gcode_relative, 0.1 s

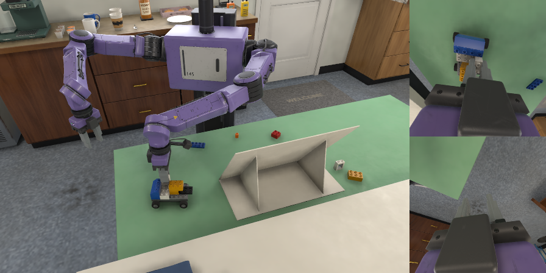R 514 -341 154, 0 0 -100, 93 -37 0, 41. L 577 -43 89, 1 -1 -100, -98 -20 -1, 15. Base. Camera 1196 266 787, -76 -20 -62, -22 97 -3

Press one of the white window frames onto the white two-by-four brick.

T2 G91 G1 X-0.1 Y-0.1 Z0.0 A0.3 B-0.3 C0.0 S29.1
